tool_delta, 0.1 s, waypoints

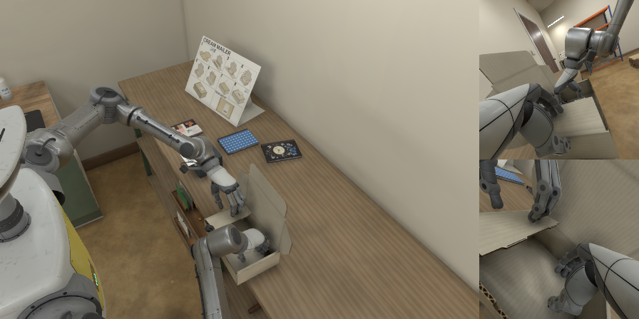R 28 1037 608, 0 100 0, 76 0 65, 46, tips 13 20 135, 25 82 135, 6 83 136, -11 82 131. L -49 963 732, 12 94 -33, -74 31 60, 50, tips 13 -18 134, 25 -84 135, 6 -85 135, -11 -84 132. Base. Camera 1056, 0 70 71, 100 1 0

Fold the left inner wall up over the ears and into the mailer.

R499498512499500500501t500500500i500500500m500500501r500499500 L499502505506500510501t500500500i500501500m500499501r500500500 B500500500
